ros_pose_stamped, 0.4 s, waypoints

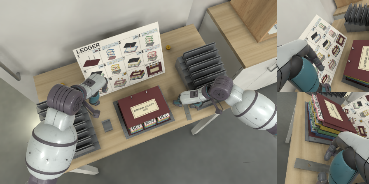R 721 -234 5, -1 -1 -100, 47 88 -1, 20, tips 25 30 133, 25 87 135, 9 54 93. L 833 158 257, 0 0 -100, -73 68 0, 23, tips 22 -28 153, 23 -88 154, 8 -55 93. Base. Camera 464 124 1114, 35 -13 -93, -36 -93 -1
right_pose: {position: {x: 0.7213, y: -0.2340, z: 0.0048}, orientation: {x: -0.242, y: -0.970, z: 0.005, w: 0.004}}
right_gripper: {position: 0.0205}
right_thumb: {thumb_x: 0.0245, thumb_y: 0.0296, thumb_z: 0.1334}
right_index: {index_x: 0.0252, index_y: 0.0867, index_z: 0.1349}
right_middle: {middle_x: 0.0086, middle_y: 0.0542, middle_z: 0.0929}
left_pose: {position: {x: 0.8332, y: 0.1583, z: 0.2570}, orientation: {x: -0.398, y: 0.918, z: 0.000, w: 0.002}}
left_gripper: {position: 0.0230}
left_thumb: {thumb_x: 0.0217, thumb_y: -0.0279, thumb_z: 0.1531}
left_index: {index_x: 0.0226, index_y: -0.0880, index_z: 0.1544}
left_middle: {middle_x: 0.0082, middle_y: -0.0546, middle_z: 0.0932}
base: {forward: 0.0000, left: 0.0000, turn_left: 0.000}

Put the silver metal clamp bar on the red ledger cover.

right_pose: {position: {x: 0.7212, y: -0.2342, z: -0.0037}, orientation: {x: -0.242, y: -0.970, z: 0.005, w: 0.003}}
right_gripper: {position: 0.0212}
right_thumb: {thumb_x: 0.0243, thumb_y: 0.0295, thumb_z: 0.1337}
right_index: {index_x: 0.0251, index_y: 0.0865, index_z: 0.1351}
right_middle: {middle_x: 0.0086, middle_y: 0.0542, middle_z: 0.0932}
left_pose: {position: {x: 0.8332, y: 0.1580, z: 0.2572}, orientation: {x: -0.398, y: 0.918, z: 0.000, w: 0.002}}
left_gripper: {position: 0.0232}
left_thumb: {thumb_x: 0.0220, thumb_y: -0.0279, thumb_z: 0.1533}
left_index: {index_x: 0.0224, index_y: -0.0882, index_z: 0.1543}
left_middle: {middle_x: 0.0081, middle_y: -0.0546, middle_z: 0.0933}
